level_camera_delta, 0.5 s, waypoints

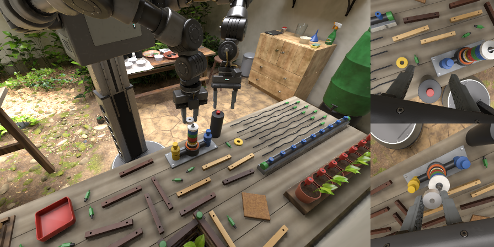R 18 416 490, 0 100 0, 96 0 27, 31. L 161 418 578, -2 91 -42, -100 0 5, 62. Camera 627, 0 67 74, 100 0 0

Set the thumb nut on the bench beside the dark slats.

R395528430500541500469 L392501468500526500500
